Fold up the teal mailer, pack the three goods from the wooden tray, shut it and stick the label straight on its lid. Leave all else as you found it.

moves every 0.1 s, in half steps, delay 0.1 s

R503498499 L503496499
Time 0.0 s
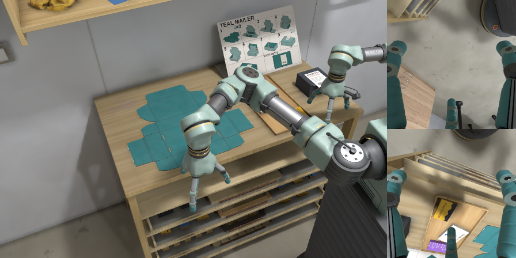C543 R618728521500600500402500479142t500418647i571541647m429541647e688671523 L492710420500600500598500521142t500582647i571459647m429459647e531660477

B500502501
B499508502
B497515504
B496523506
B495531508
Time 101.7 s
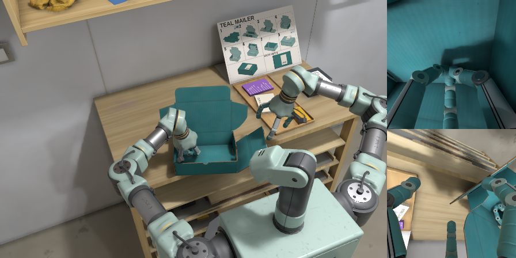C543 R560729503475596511406479474106t500439646i552530647m447531647e636687466 L483757498521595522408527471000t500502645i505494646m495494647e436702423

R492498518501492498500 L494520494498494499500 B500513487
R492498518501492498500 L494520494498492499500 B500514486
R490498518500492500500 L494520494498492499500 B500514485
R490500520500492500500 L492520493498492499500 B500515485
R492500520500490500500 L492520493500492500500 B500516485
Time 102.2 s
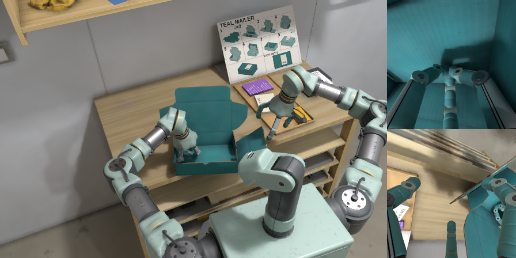C543 R560729503476596511406479474106t500439646i552530647m447531647e633687460 L483757498521595522408527471000t500502645i505494646m495494647e432702426

R491500522500490500500 L490520493500492500500 B499516484
R489498522500490500500 L488520492500490500500 B499516483
R489496522500490500500 L488520492498490499500 B500517483
R489496522500490500500 L488520492498490499500 B500517483
R488498524501490498500 L486520491498490499500 B500517483
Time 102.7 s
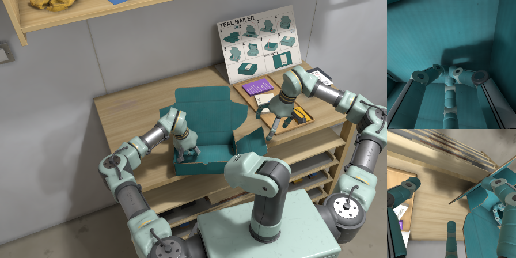C543 R559729503475596510406478473106t500439646i552530647m447531647e626686452 L483757498521595522408527471000t500502645i505493646m495494647e426702430

R489498522501490498500 L486520491498490499500 B500517482
R489498522500490500500 L486520491498490499500 B500517482
R489498522500490500500 L486520491498490499500 B499517483
R491498522500490500500 L486520491498490499500e492510493 B499517483
R489498522502490501500 L484520491498490499500e490508493 B500516484
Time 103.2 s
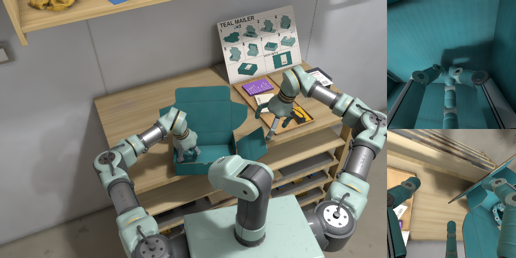C543 R559729503475596510406479473106t500439646i552530647m447531647e621686447 L483757498521595522408527471000t500501645i505493646m495494647e423703433

R489498522502492501500 L482520490498490499500 B500516484
R489498522500492500500 L484520491498490499500 B500515484
R490498520501492498500 L484520491501490498500 B500515485
R490496520501492498500 L483520493501490498500 B500514486
R490498518500492500500 L483520493 B499514486
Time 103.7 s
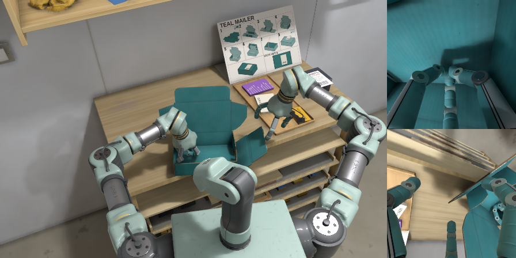C543 R558729503475596510406479473106t500439646i552530647m447531647e613685441 L483757498521595522409527470000t500501645i504493646m494494647e417702437

R490498518500492500500 L485520493498492499500 B499513487
R493498515500492500500 L486520491498492499500 B500512488
R493498515500492500500 L486520491499492497500 B500510489
R493498515500494500500 L487520494499494497500 B500509490
R494498513500494500500 L487520494498494499500 B500509491
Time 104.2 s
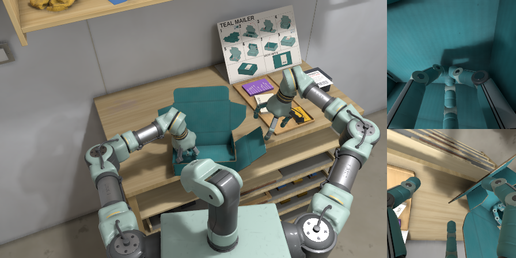C543 R558729503475596510406479472106t500439646i552530647m447531647e608684438 L482757498521595522409527470000t500501645i504493646m494494647e415702440

R493498510 L487520494 B500508492
R493498510501496498500 L487520494500496500500 B500507493
R494498506 L487520494500496500500 B500505494
R496498505 L487520494 B500504495
R497498503500498500500 B500503497
